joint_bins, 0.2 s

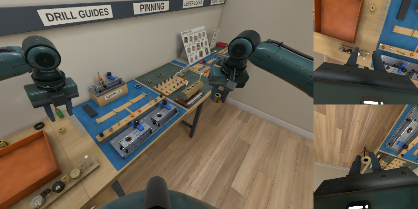R joints 82 46 -71 96 77 -98 56, 524 -241 230, 19 -3 -98, 15 99 0, 28. L joints 97 61 -89 112 87 -107 -85, 418 320 235, -1 26 -97, 71 -68 -18, 40. Torso joints 461. Base. Head 0 41. Camera 114 -1 546, 75 0 -66, 0 -100 0

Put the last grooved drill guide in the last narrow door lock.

128 128 128 127 128 128 128 43 128 144 129 119 118 126 112 92 128 128 128 128 128 128
